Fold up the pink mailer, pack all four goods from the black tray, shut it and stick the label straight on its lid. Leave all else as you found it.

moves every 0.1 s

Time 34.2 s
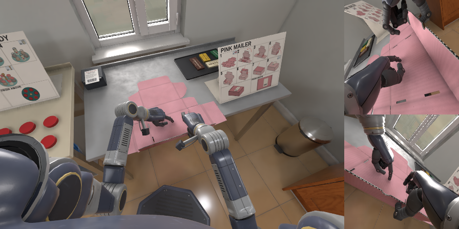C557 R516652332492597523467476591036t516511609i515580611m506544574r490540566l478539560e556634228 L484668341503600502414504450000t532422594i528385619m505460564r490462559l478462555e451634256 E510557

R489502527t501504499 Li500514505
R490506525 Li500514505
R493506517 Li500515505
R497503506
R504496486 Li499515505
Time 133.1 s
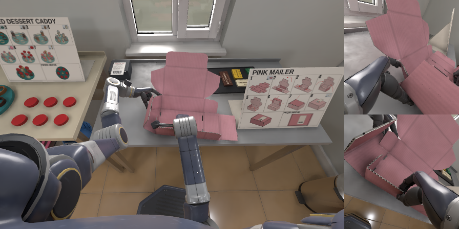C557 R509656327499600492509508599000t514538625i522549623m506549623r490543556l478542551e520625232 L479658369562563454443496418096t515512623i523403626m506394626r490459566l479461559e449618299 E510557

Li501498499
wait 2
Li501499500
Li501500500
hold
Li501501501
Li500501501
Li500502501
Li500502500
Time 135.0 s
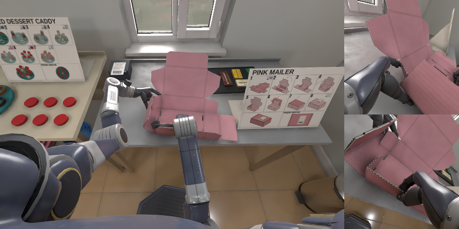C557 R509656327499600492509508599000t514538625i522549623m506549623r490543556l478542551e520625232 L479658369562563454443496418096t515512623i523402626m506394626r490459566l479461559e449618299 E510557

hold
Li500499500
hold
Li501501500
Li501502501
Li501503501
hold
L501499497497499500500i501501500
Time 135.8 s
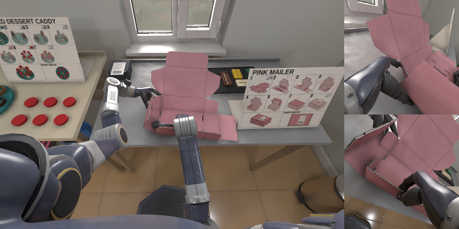C557 R509656327499600492509508599000t514538625i522549623m506549623r490543556l478542551e520625232 L479658370563563454443496418096t515512623i523403627m506394626r490459566l479461559e449618299 E510557

R501513500 L502497491492497499500
L502497487490493497500i501499500
R502512501 L503497486491490496500t501500500i501501500
L503496486492489495500
L503496485493488494500
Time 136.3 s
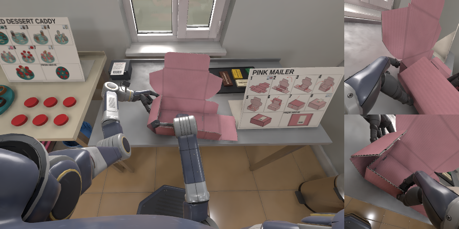C557 R509656328499600492509508599000t514538625i522549623m506549623r490543556l478542551e519625232 L480656364573552455455486412096t514512623i524400625m506394626r490459566l479461559e452624291 E510557

R502513501 L504497485493487494500i500504501
L504498484494487494500t502501500
R502512501t506541478m498486492 L503496488492490497500t503501500i500506502
L503494495486495501500i500508502
L504494499484496504500
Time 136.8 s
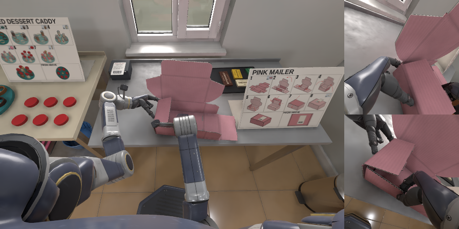C557 R509656328499600492509509599000t514537625i521549623m506548623r490543556l478542551e519625233 L482653358584541463473473408096t515513623i523398625m506394626r490459566l479461559e455629280 E510557

L505495500485493504500t503499500
R502512501 L506496498489488502500i500508502
L507498496494485501500
L506501494502486500500t500498501i500508502
L505505494511490499500m500501500
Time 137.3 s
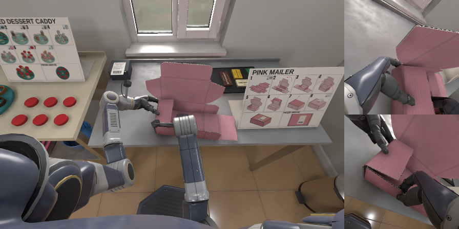C557 R509656328499600491509509599000t514537625i521548623m506548622r490543556l478542551e519625233 L484651358589539477494459409096t518513623i523400626m506393626r490459566l479461559e456632271 E510557

L504506496512494499500t499498500
Lt497499500
Lt495498500i500506501
hold
Lt494497500i500505501
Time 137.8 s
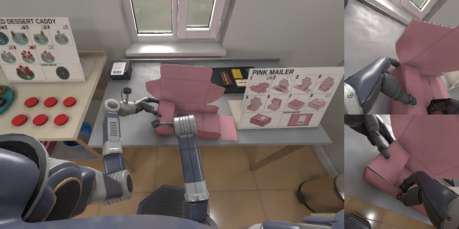C557 R509656328499600492509509599000t514537625i521548623m506548622r490543556l478542551e519625233 L485652357591540486499469405096t522513622i523401626m506394626r490459566l479461559e456633265 E510557

L501502499t493497500
Lt492497500
Lt491495501
hold
Lt490495500i501506501
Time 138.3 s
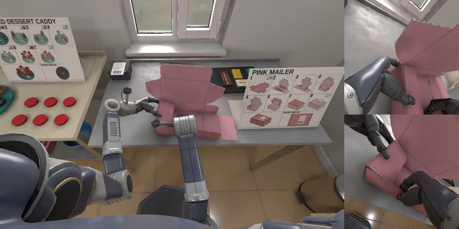C557 R509656328499600492509509599000t514537625i521548623m506548622r490543556l478542551e519625233 L485652357591540486499468405096t519511623i523400626m506394626r490459566l479461559e456633265 E510557

Lt490496500
Rt504530487i499492496m499490495 Lt490496500
R502510500t501509498i500497499m500497499 Li500507502
R502508499501501500500t500499500i500501500m500501500 Lt491496500i500508502
R501506498502501500500t500498500i500502500m501502500 Li500507502
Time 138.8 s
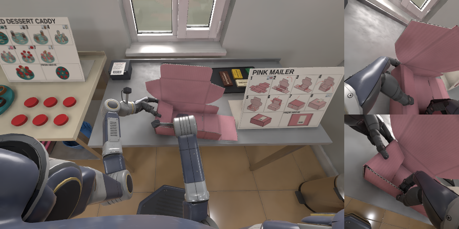C557 R509657328499600492509509599000t514535626i522549623m506548623r490543556l478542551e520625232 L485652357591540486499468405096t516511622i524401626m506394626r490459566l479461559e456633264 E510557

R501500497t500498499i500504500m501504500 Lt491496500i500506501
R501496497502501500500t500498499i500505500m501506500
R500494497504501500500t500499499i500506501m501507501r500498502l500499502 Li500505501
R500492497508499500500t501496499i501510502m500511502r500497504l501497503
R500490497512497501500t501498499r500497504l501498505
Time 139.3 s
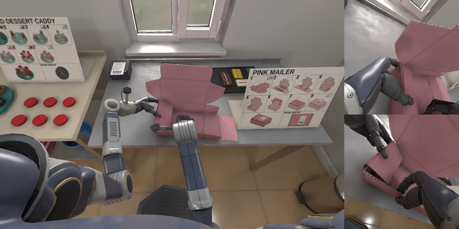C557 R509655326499600499510501600014t514529625i522557624m507558624r490541558l478540553e524627228 L485652357591540486499468405096t515511623i524401626m506394626r490459566l479461559e456633263 E510557

R501489498513497503500t501495499i501510502m500509502r500499506
R501490499513498503500t501497499m500506501l500499503e541512492 Lt492496500i499505501
R501491499514499502500t501494499i501508500m500507500l500500502
R501492499513500502500m500505500r500500502l500500502e560510508
R500493500511499503500t500493500i500507500m500506500r500500502
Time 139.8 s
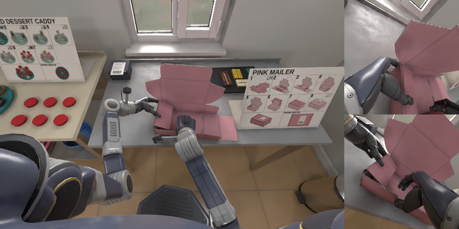C557 R509650327495597525507475597034t516521623i524570625m507570625r490540564l478539558e550634226 L485652357591540486499468405096t515510623i523401626m506394626r490459566l479461559e456633264 E510557

R500494501509499503500t500496500l500500502 Li500505501
R501494501508499502500t500496500i500506500m500506500 Li500505501
R502496501506500502500t500499501
R501498500504499503500 Lt493496500
Rl501500500
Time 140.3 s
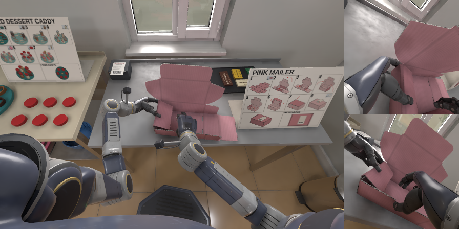C557 R509647328489592538507463593049t515513624i524577625m507577625r490540566l478539560e574631239 L485652357591540486499468405096t515510623i523401626m506394626r490459566l479461559e456633264 E510557

R501500500t500503500
hold
Rt499504500
Lt494497500i500506501
Rt500504499
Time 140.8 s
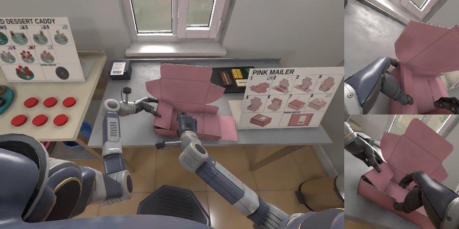C557 R509647329489592538506463593048t515515625i524577625m507577625r490540566l479539560e575631239 L485652357591540486499468405096t515510623i523401626m506394626r490459566l479461559e456633264 E510557

Rt500504499
Li500507502
Rt500504500
hold
R499500499t500500501i500503500m500503500 Li500506501
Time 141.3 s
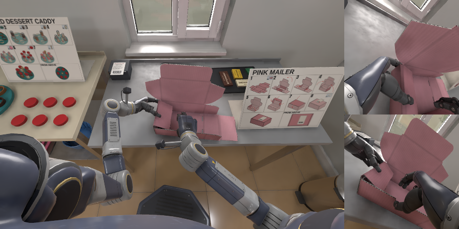C557 R509647329489592538507463593046t515517624i524577625m507577625r490540566l479539560e575631239 L485652357591540486499468405096t515510623i523401626m506394626r490459566l479461559e456633264 E510557

R495499500500499502500t500499500
R491499502498497504500t500496500i500504500m500505500 Li500505501
R488500503496497505500t500495499i500504500m500504500
R487501504494498505500t500496500e476505495 Lt494497500
R487504504493498506500t501494500i500505500m500504500e491501512
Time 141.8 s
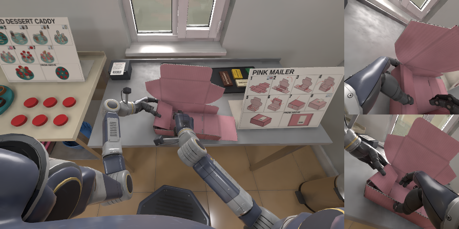C557 R504648330481593531506469595058t514510624i524583625m507583625r490540566l479539560e567633237 L485652357591540486499468405096t515510623i524401626m506394626r490459566l479461559e456633264 E510557

R485505505491498507500t501495500e508496532
R487504507490499507500i500504500m500504500e511493537
R491505506490499506500 Li499505501
R496506505491499505500
R498505504491499504500 Li499504501
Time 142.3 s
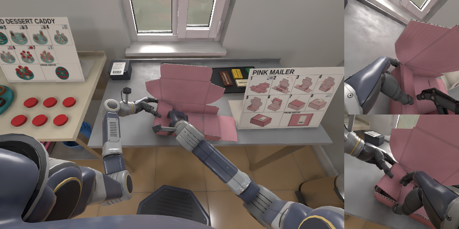C557 R497651332470594513506488599068t515505624i524588625m507587625r490540566l479539560e570630252 L485652356591540486499468405096t515510623i523402626m506394626r490459566l479461559e456633263 E510557

R499504504490500503500
R500502504490500502500
R499502504491500502500t500502500 Li500504501
R498503504493500502500
R498503503496500501500t501504501 L500501499498502501500t495497500
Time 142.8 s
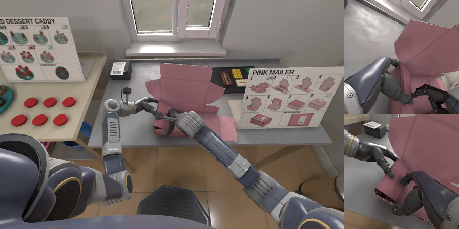C557 R496653334465594497506505600070t514503624i524587625m507588625r490540566l479539560e572627262 L485652357591540486499469405096t515510623i523401626m506394626r490459566l479461559e455633263 E510557

R499502502498500500500t501504501 L499499500491506501500i500504501
R500501500t502504501i500501500 L498497501489510501500i499503501
Rt502505500 L496498502493514501500t499499500
L495499502499516500500t501501500i499503500
L495501502504516499500t502502500i499503500
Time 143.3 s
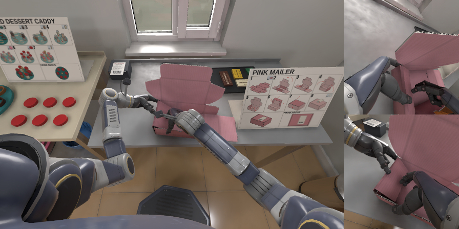C557 R496653334465594495505507600068t515505624i524588625m507588625r490540566l479539560e572626263 L483651357585538464481458411096t513508623i523400626m506393625r490459566l479461559e455629278 E510557

Rt501505501i500501501 L496503501508513498500i499501500
L496504499511509497500t501500500
L497505498514505496500t501498500i500503501
Ri500501500 L499507497515501495500t501501501
Rt500503500m499498500 L501506496513497495500t501503500
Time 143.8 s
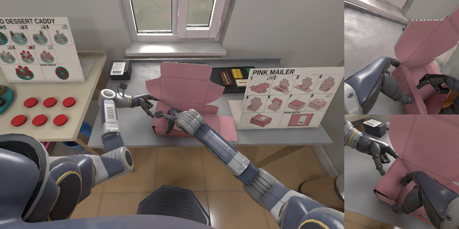C557 R496653334465594495505507600067t515507625i524588626m507588625r490540566l479539560e572626262 L481654357582542460466479408096t515509623i524398625m506394625r490459566l479461559e454628280 E510557

Rt500507500i500499500m499496500r500500498l500501498 L502504495510494496500i499505501
Rt500511500i500496500m500494500r500500497l501500497 L502502496506494498500t500502500
Ri500497500r500500497l501500497 L502501497
Rt501507500i500497500r500500497l501500497 Li500504501
Rt501504500r500500497 Li500505501
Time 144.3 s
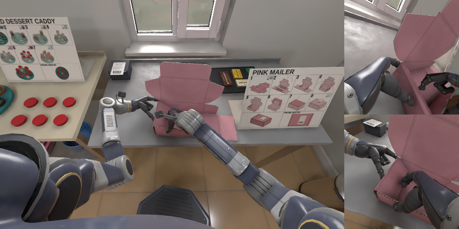C557 R496653334465594495505507600059t515510625i523586626m507582625r490540562l479539556e572626263 L481655356586542470472489405096t515513623i523399625m506394626r490459566l479461559e455631275 E510557

Rt501502500i500500499m500501500r500500497l500500498
Rt500501500r500501499l500501499 L501500498499499500500i500506502
Rt500501500i500502500m500502500 L502499497499498500500i500507502
Rt500500499r500501502l500500501 L502499497499497501500t501498501
Rl500500502 L502499497498497501500i499506501
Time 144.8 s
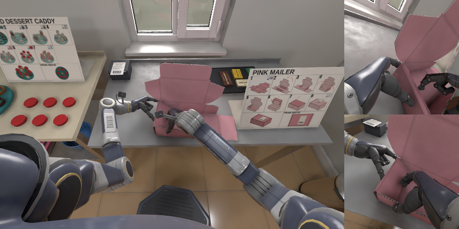C557 R496653334465594495506507600062t514507625i523586626m507583625r490541561l479540555e572626263 L481655356586542472474488404096t514514622i524402626m506394626r490459566l479461559e455631273 E510557

R499502499r500500502 L502499497i499504501
R496505497500499500500r500500502l500500502 L501499497500498500500t503497501i499503500
R494508496 L501499498500499500500
R493509497t501502501m500501500r500500502 Li499502500
R494507498l500499501
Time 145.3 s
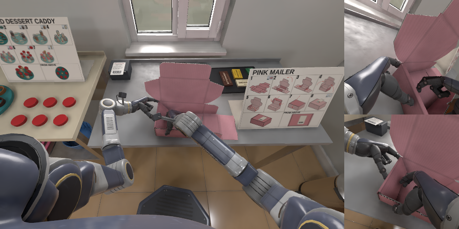C557 R494656334466594495505507600064t514507624i523588626m507584625r490541564l479540557e571627262 L482655356587542473476487404096t515512623i523401626m506394626r490459566l479461559e455631272 E510557

Lt502498501i500503501
R500501498t501501500 Li500504501
Li500506502
Lt502497501i500505501
hold
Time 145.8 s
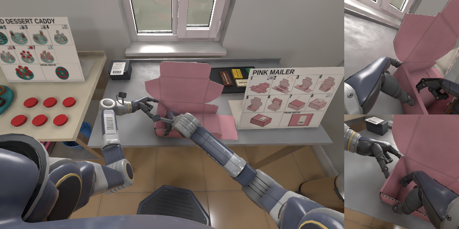C557 R493657333466594495505507600064t515507624i523587626m507584625r490541564l478539558e570627262 L482654356587542473476487404096t515512623i523402626m506394626r490459566l479461559e455631272 E510557

hold
R500500500 L500499496i501503501
L500500494i501504501
R499503500500498500500 L500500495i501504501
R498505499500497500500 L501500496502500500500
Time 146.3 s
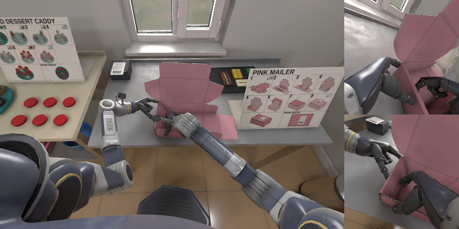C557 R493658333466594494504507600065t515506624i523587626m507584625r490541564l478539558e570627262 L481655355587542473476487404096t516511623i523401626m506394626r490459566l479461559e455632270 E510557

R497506499500498500500 L501501497
R496506499500499500500 L501501498502500499500t501499500
R494504499 L501501498502499499500i500504501
R493502500 L502501497502498500500t499500500
R492500500 L502500497502498500500
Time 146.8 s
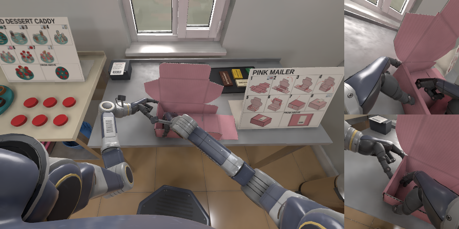C557 R491660333466594494502507600065t515506624i523587626m507584625r490541564l478539558e570627263 L481655354587542476478490403096t517512623i523401626m506394626r490459566l479461559e455632269 E510557

R491500500 L502501497502498499500t498499500
R491500500e499496509 L503501497502498499500i500503501
R492500500 L503501497502498500500t498499500
R491500501 L503501497502498500500
R491500500 L503502497502498500500t499498500i500503500
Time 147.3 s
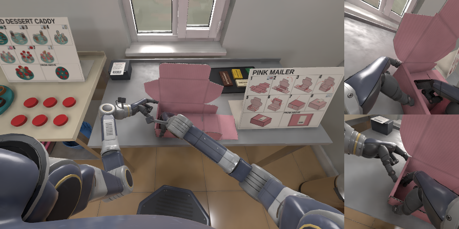C557 R487660334466594494502507600065t514505624i521587626m507584625r490541564l478539558e568625266 L481655354588542480481493402096t515513622i523400626m506394626r490459566l479461559e455633266 E510557

R493502499 Lt499497500i501503500
R495504499 Lt500495501i501501500
R495506498 Lt500494501i501502501
R496508497 Lt500494502
R496510497
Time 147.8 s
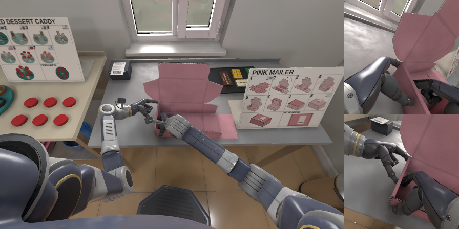C557 R486661334466594495503506600066t515505624i521587625m507584625r490541564l478539558e568626266 L481655354588542480481494402096t514513622i523399626m506394626r490459566l479461559e455633267 E510557

R496511497 L504502499500499500500
R499510497 L502501500498503501500t501495501
R502509498 L501500501497507501500
R502507499 L500500500498505501500
L500500499t501500500i501503500
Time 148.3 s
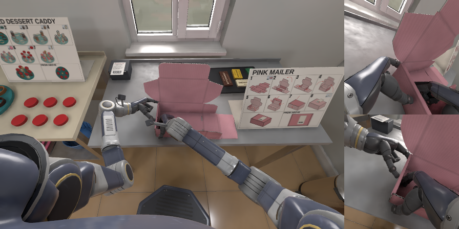C557 R487663333466594495502507600067t517504624i522588626m507584625r490541564l478539558e568626264 L481655355587542473475490404096t515508623i524400626m506394626r490459566l479461559e455632271 E510557

R501504500 Lt500503500i501502500
Li500502500
Lt500503500i500503501
Lt500501500
Li499504501
Li499505501
hold
Li499505501
L500499499499501500500i499506502
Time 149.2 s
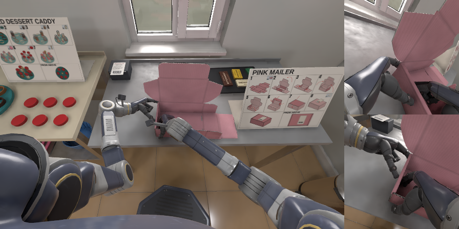C557 R487663333466594495502507600067t517505624i522589626m507584625r490541564l478539558e568626264 L481655355586543473475490404096t515512623i523400626m506394626r490459566l479461559e455632271 E510557

L498497499494502501500
L497495499489503503500i500506501
L498494500486503504500
L499493500484502505500i500506501
L501493500485500505500
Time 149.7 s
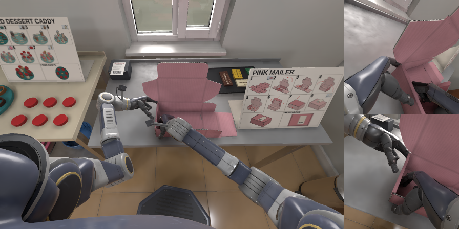C557 R487663333466594494502507600066t516505624i523588626m507584625r490541564l478539558e568626264 L480652355583540462473469409096t515512623i523399625m506394626r490459566l479461559e454630277 E510557

L502494499487498504500
L504495497490493503500i500507502
L505496496492488502500i500508502
L506498494497486500500
L507500493502486500500m500501500
